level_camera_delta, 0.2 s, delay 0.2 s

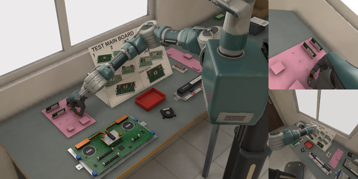R -257 979 1052, 0 100 -6, -87 4 49, 3, tips 15 33 124, 16 58 125, 7 44 67, -10 40 59, -21 40 53. Base. Camera 1802, 0 63 78, 100 0 0

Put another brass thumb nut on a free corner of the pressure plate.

R500486500500500500497t501509497i501491497m500500497r500501497l500501498 B500500500
